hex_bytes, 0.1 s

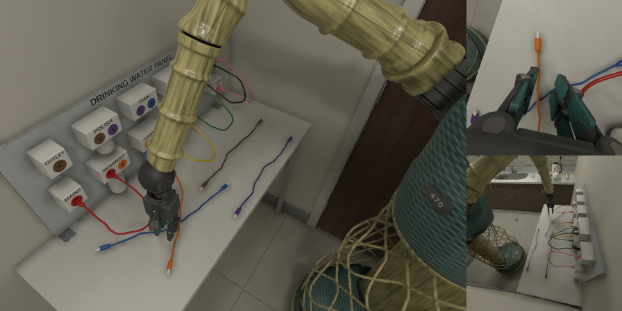R -167 757 418, -2 100 -5, -94 0 35, 29. Base. Camera 867, 3 72 69, 100 -4 0

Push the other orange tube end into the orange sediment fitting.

8767CB89B8147F6715BCF800800800
